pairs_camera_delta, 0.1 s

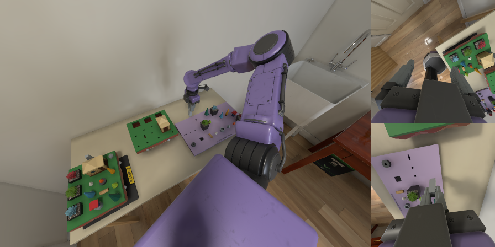R 35 -96 779, 0 60 80, -50 -69 52, 14. L -523 311 236, 0 60 80, 26 -77 58, 94. Base. Head -45 53. Camera 717, 0 -60 -80

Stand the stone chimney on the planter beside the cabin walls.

R: position x=-46 y=-5 z=-43 rotation rx=+0.0 ry=+0.3 rz=+0.4 grip=-14 | L: position x=+0 y=+0 z=+0 rotation rx=+0.1 ry=+0.0 rz=+0.0 | base forward=+0 left=+0 turn_left=+0.0
